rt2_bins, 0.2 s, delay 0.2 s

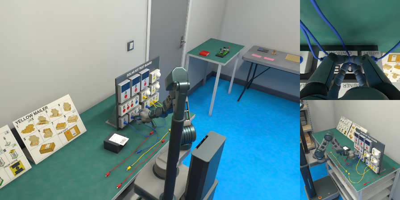R 516 -282 82, 83 2 -56, 38 72 59, 11, tips 0 -14 158, 12 0 159, 0 16 157, -16 0 158. Base. Camera -444 914 1214, 49 -69 -53, -80 -60 4

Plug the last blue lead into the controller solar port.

0 128 128 129 128 128 128 242 128 129 128 128 128 128 128 128 128 128 128 128 128 128 128
